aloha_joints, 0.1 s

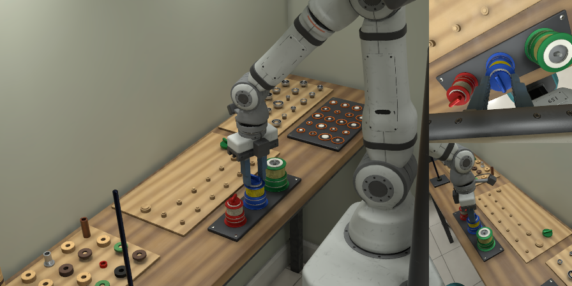R joints -6 -1 140 0 41 32, 363 29 84, 0 0 -100, -43 -90 0, 32. Torso joints 370. Camera -362 1234 994, 49 -71 -50, -84 -53 -7
[-0.101, -0.016, 2.438, -0.008, 0.715, 0.556, 0.29, 0.370]

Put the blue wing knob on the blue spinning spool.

[-0.093, -0.016, 2.439, 0.007, 0.713, 1.105, 0.24, 0.370]
